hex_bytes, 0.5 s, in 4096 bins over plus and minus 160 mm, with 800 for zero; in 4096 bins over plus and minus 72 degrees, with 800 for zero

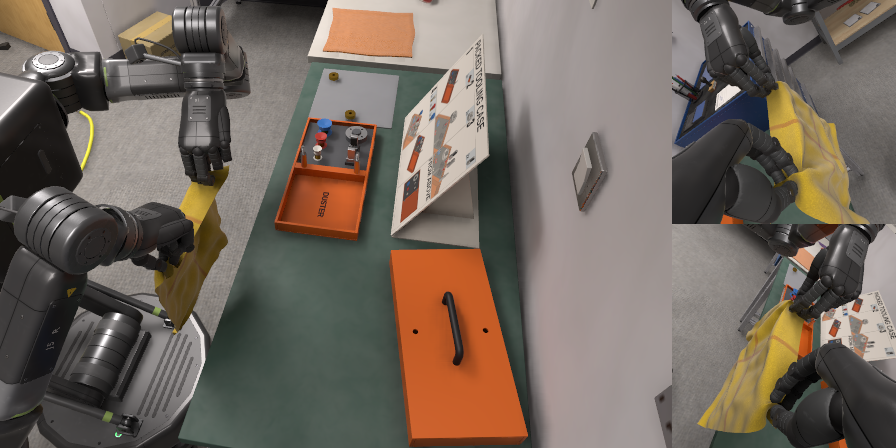R -245 582 418, 1 100 -1, 34 1 94, 0, tips 16 41 122, 23 56 125, 6 57 124, -10 43 56, -22 42 51. L -215 582 599, 1 100 0, 0 0 100, 0, tips 16 -42 122, 24 -57 125, 6 -55 125, -10 -43 56, -22 -42 51. Base. Camera 862, 0 77 64, 100 0 0

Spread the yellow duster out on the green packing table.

7B2813C577F37ED802FEA8008008008008008008008008008008008008008008007B77F2C518067EE7F5FF1800800800800800800800800800800800800800800800800800800
